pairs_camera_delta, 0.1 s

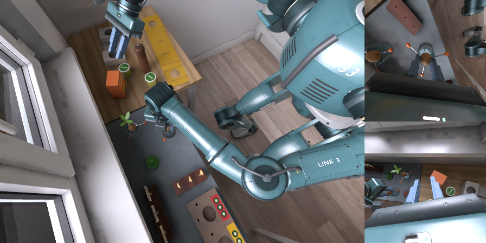R -204 -217 599, -44 71 55, -70 -66 28, 27. L -54 19 687, 2 39 92, 98 18 -10, 27. Base. Camera 717, -2 -38 -92

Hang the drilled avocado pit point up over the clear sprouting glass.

R: position x=+0 y=+0 z=+0 | L: position x=+0 y=+1 z=+5 rotation rx=+0.1 ry=-0.2 rz=-0.1 grip=-27 | base forward=+0 left=+0 turn_left=+0.0
